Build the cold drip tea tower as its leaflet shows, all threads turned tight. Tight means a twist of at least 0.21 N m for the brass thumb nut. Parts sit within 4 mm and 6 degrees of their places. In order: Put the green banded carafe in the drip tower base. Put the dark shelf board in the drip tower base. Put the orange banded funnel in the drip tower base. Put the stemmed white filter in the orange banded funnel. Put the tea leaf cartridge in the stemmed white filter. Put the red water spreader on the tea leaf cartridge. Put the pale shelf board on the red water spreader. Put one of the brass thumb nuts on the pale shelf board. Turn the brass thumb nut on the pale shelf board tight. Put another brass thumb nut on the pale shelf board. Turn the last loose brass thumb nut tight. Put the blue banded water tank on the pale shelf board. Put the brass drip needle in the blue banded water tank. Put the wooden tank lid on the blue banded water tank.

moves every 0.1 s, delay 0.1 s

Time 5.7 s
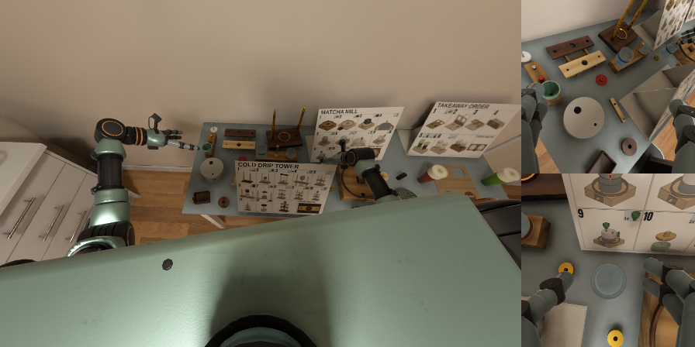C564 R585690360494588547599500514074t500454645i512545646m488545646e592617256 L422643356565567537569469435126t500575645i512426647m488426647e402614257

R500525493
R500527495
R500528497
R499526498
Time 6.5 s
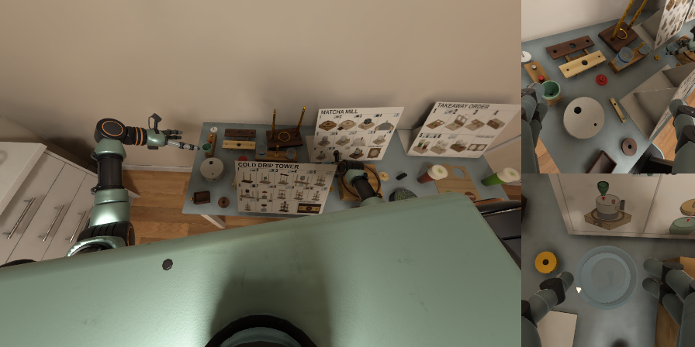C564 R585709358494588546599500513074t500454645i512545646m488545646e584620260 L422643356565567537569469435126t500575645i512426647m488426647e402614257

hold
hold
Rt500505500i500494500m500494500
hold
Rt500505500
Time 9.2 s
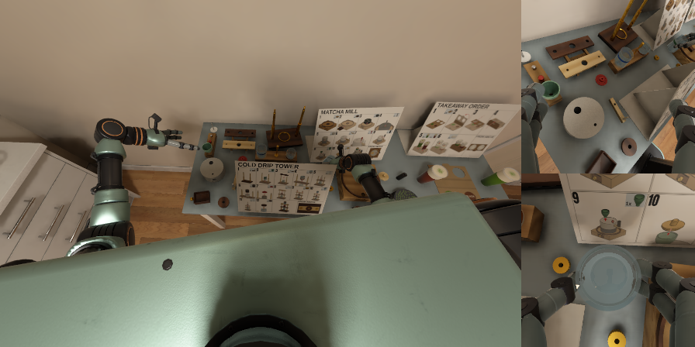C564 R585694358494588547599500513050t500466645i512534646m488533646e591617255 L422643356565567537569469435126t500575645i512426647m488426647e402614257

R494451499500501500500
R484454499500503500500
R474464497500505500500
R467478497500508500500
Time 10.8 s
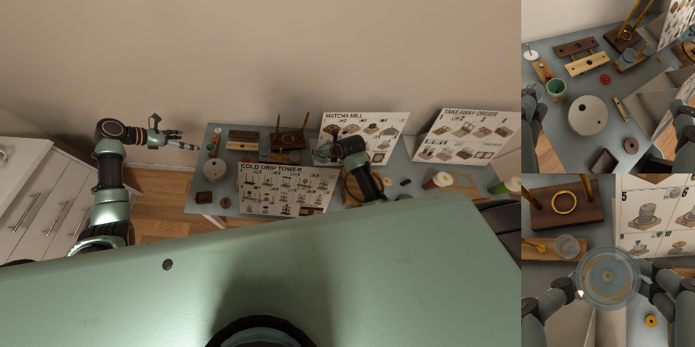C564 R568667359500588547600500499050t500466645i512534646m488533646e587620256 L422642357565566537569470434126t500575645i512426647m488426647e403614261

B547486554
B538489544
B523494527
hold
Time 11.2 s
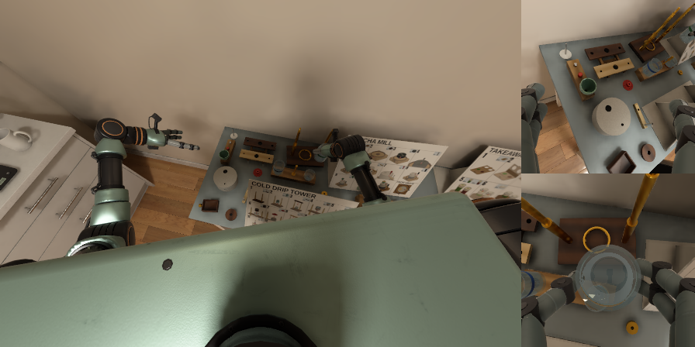C565 R568669356500589546600500499050t500466645i512534646m488533646e586619249 L422644354565567536569469435126t500575645i512426647m488426647e401614253

hold
hold
hold
hold
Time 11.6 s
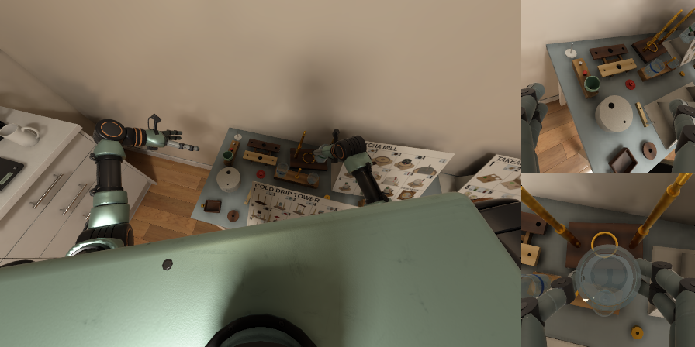C564 R568668357500588547600500499050t500466645i512534646m488533646e588620253 L422642356565567537569470434126t500575645i512426647m488426647e403614258

hold
hold
hold
hold
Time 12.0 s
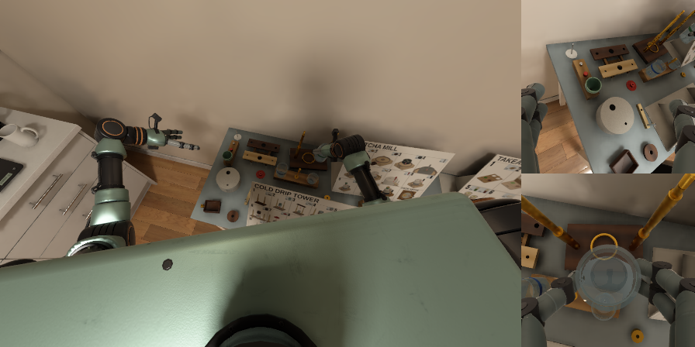C564 R568669357500589546600500499050t500466645i512534646m488533646e586620251 L422643356565567537569469435126t500575645i512426647m488426647e402614256

hold
R490501498500504500500
R480507500500507500500
R482524504
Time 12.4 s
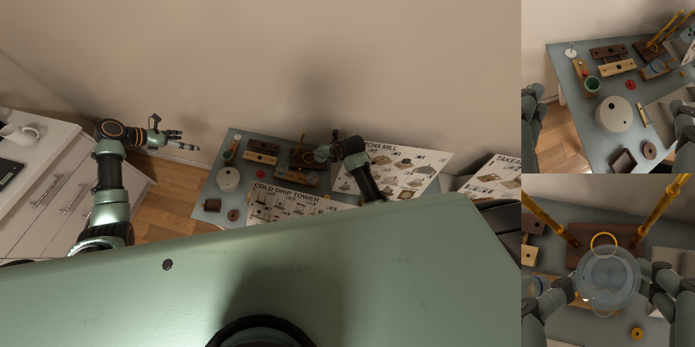C564 R567668357501588547600500497050t500466645i512534646m488533646e584621253 L422643356565567537569469435126t500575645i512426647m488426647e402614258

R492541506
R499548506
R502546506
R502537505
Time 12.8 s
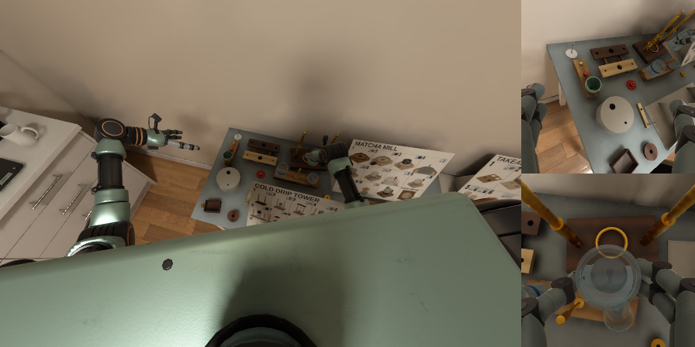C564 R563683359503589546600500493050t500466645i512534646m488533646e574624253 L422643356565567537569469435126t500575645i512426647m488426647e403614257

R502527504
R500514501
hold
R500499498
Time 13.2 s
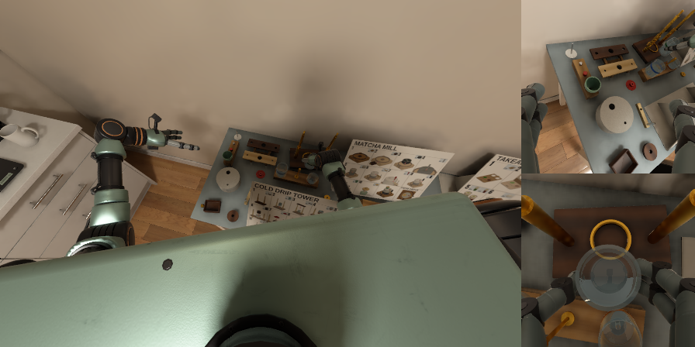C564 R563695361503588547600500493050t500466645i512534646m488533646e570625256 L422643356565567537569469435126t500575645i512426647m488426647e402614257

hold
hold
hold
R501499500
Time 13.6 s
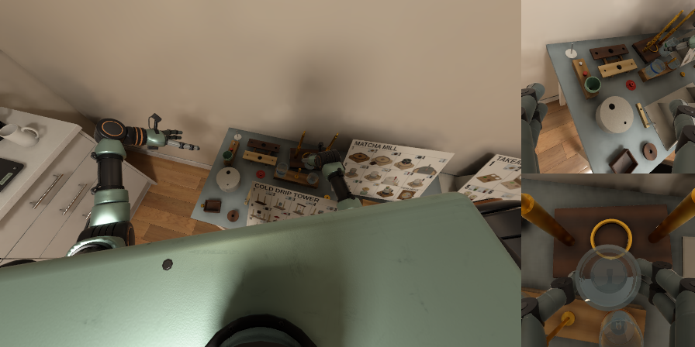C564 R563695361503588547600500493050t500466645i512534646m488533646e570625257 L422643356565567537569469435126t500575645i512426647m488426647e402614257

hold
hold
R500499499
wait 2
R502501510
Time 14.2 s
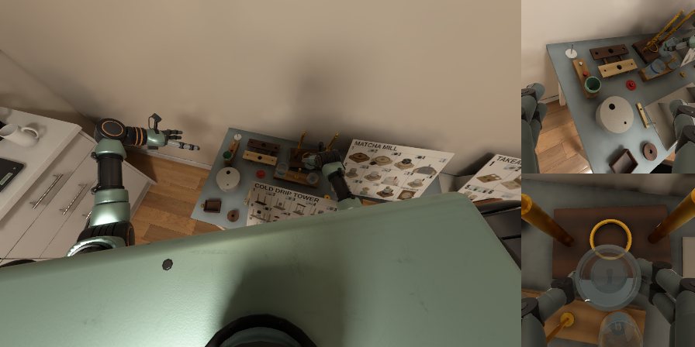C564 R563695361503588547600500493050t500466645i512534646m488533646e570625257 L422643356565567537569469435126t500575645i512426647m488426647e403614257

R504503521
R505505530
R505507530
R504509524
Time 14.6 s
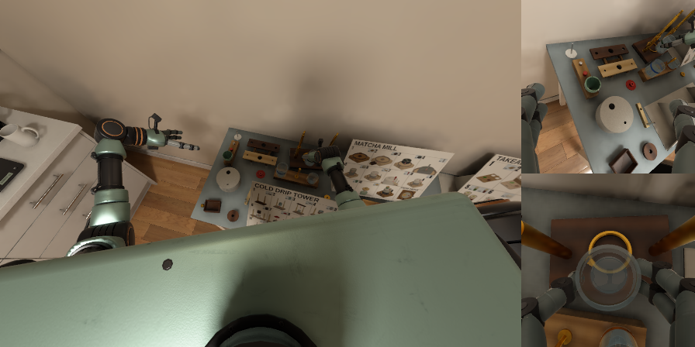C564 R564698371503588547600500493050t500466645i512534646m488533646e568623269 L422643356565567537569469435126t500575645i512426647m488426647e403614257

R503509515
R501505506
hold
hold
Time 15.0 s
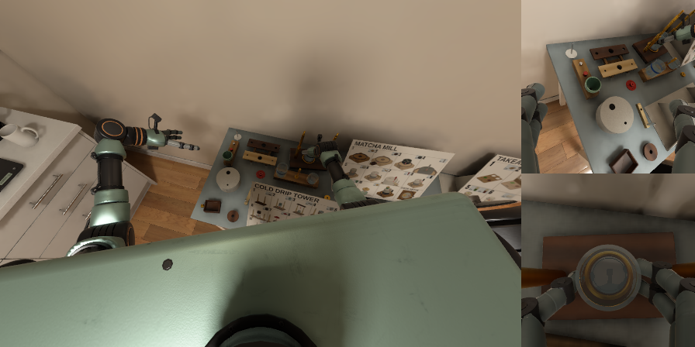C564 R565701376503588547600500493050t500466645i512534646m488533646e567622274 L422643356565567537569469435126t500575645i512426647m488426647e402614257

hold
hold
R501500500
R501501500
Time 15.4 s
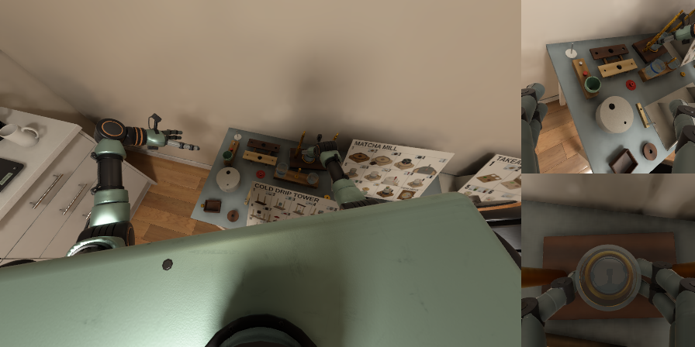C564 R565701376503588547600500493050t500466645i512534646m488533646e567622274 L422643356565567537569469435126t500575645i512426647m488426647e402614257

R500503500
R500504499
R500504499
R500503499
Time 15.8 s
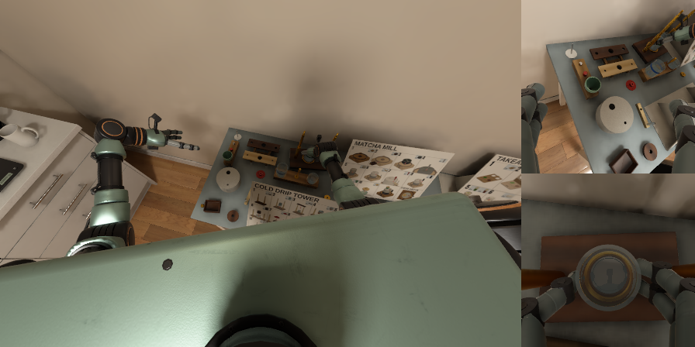C564 R565703377503588547600500493050t500466645i512534646m488533646e566622275 L422643356565567537569469435126t500575645i512426647m488426647e402614257

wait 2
Rt500513497i500489498m500489498
Rt500505499i500496499m500496499
Rt500499500i500501500m500501500
Rt500498500i500502500m500502500
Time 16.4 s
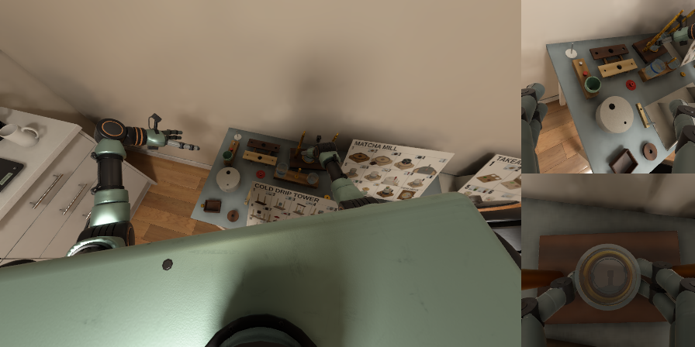C564 R565703377503588547600500493052t500465645i512535646m488534646e566621276 L422643356565567537569469435126t500575645i512426647m488426647e403614257

R501500499t500497500i500503500m500503500
Rt500496500i500504500m500504500
Rt500495500i500505500m500505500
R500499499i500503500
hold
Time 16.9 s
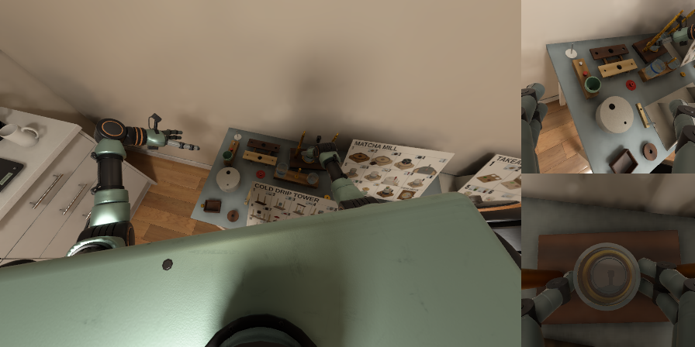C564 R566704377503588547600500493061t500461645i512539646m488538646e566621276 L422643356565567537569469435126t500575645i512426647m488426647e403614257

hold
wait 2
R500490499
R500479499
R501470499
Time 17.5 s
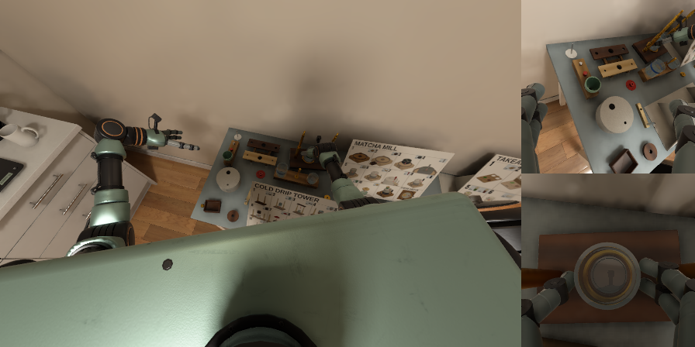C564 R565703376503588547600500493064t500459645i512540646m488540646e566622275 L422643356565567537569469435126t500575645i512426647m488426647e403614257

R501465499t500498500i500502500m500502500
R500462497
R499462492500499500500
R497462481498496499500
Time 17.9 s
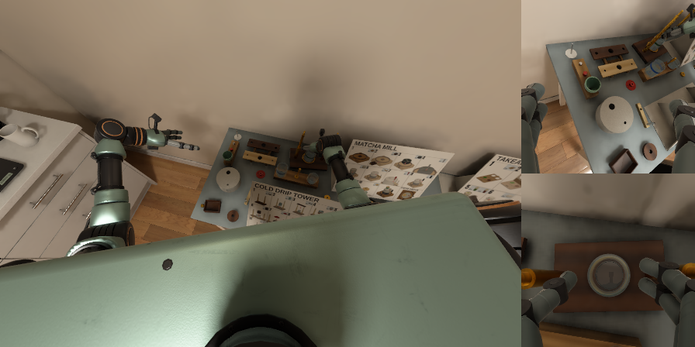C564 R565690376503588547600500493067t500457645i512541646m488541646e569622271 L422643356565567537569469435126t500575645i512426647m488426647e402614257

R495465470497493499500
R495464463496491499500
R498463462495489499500
R505462471494486499500
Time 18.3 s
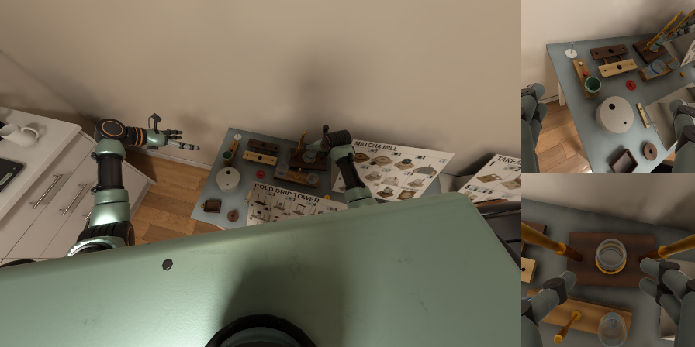C564 R564675366501590544600498501068t500457645i512542646m488541646e576623261 L422643356565567537569469435126t500575645i512426647m488426647e403614257

R513463481494484498500
R520466493493483498500
R523470500493482498500
R523474505493484498500
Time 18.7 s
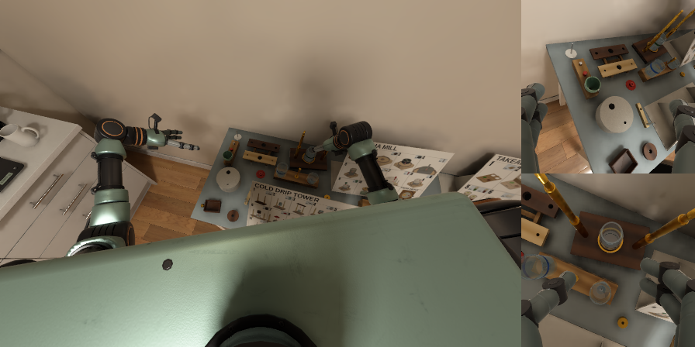C564 R567660357495593536597497523068t500457645i512542646m488542646e591617260 L422643356565567537569469435126t500575645i512426647m488426647e403614258

R521479504494486498500
R516483503496489498500
R512486502497492499500
R507492500498496499500
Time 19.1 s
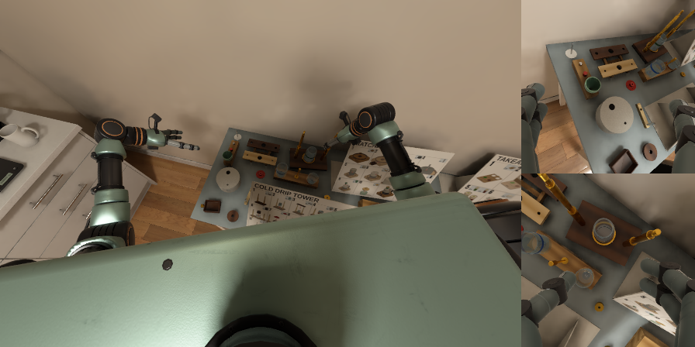C564 R575651359491596527591496542068t500457645i512542646m488542646e601609267 L422643356565567537569469435126t500575645i512426647m488426647e402614257

R503496500
hold
hold
hold
hold
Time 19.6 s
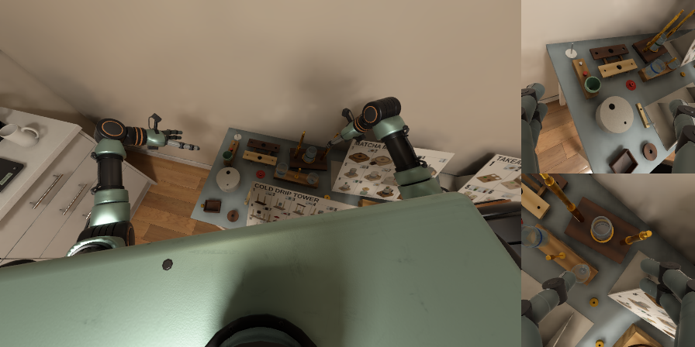C564 R577649359491596525589497546068t500457645i512542646m488542646e603607269 L422643356565567537569469435126t500575645i512426647m488426647e402614257

R499499498
hold
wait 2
B500499503
B500497512
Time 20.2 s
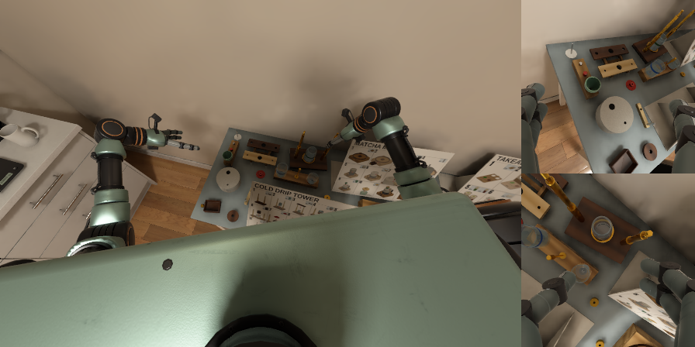C564 R577649359491596525589496545068t500457645i512542646m488542646e603607268 L422643356565567537569469435126t500575645i512426647m488426647e402614257

B500494525
R500499499 B500490539
B500487552
B499484563
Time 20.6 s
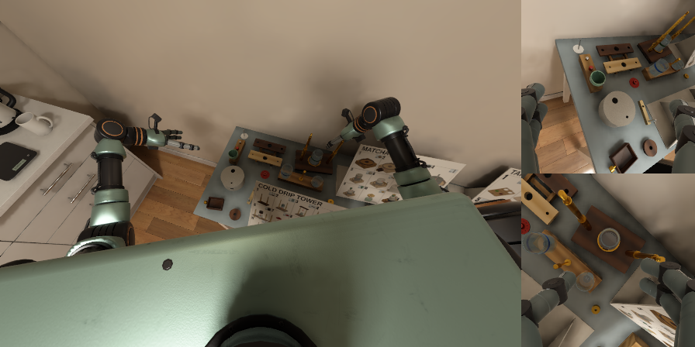C564 R577649359491596525589496545068t500457645i512542646m488542646e603607266 L422643356565567537569469435126t500575645i512426647m488426647e403614259

B499483570
B500481577
B500481580
B500481579
